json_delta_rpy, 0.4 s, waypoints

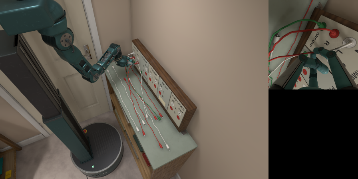R 513 209 978, 77 3 -64, 64 2 77, 16, tips 0 30 105, 8 5 153, -8 5 153. Base. Camera 151 -727 1864, 23 59 -77, 92 -39 -2

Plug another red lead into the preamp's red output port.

{"arm": {"position": {"x": 15.4, "y": 1.1, "z": 2.3}, "grip": 0.14, "thumb": {"thumb_x": 0.0, "thumb_y": -0.1, "thumb_z": 0.3}, "index": {"index_x": -19.9, "index_y": -10.9, "index_z": -13.8}, "middle": {"middle_x": 19.8, "middle_y": -10.9, "middle_z": -13.9}}, "base": {"forward": -0.2, "left": 0.0, "turn_left": 0.0}}
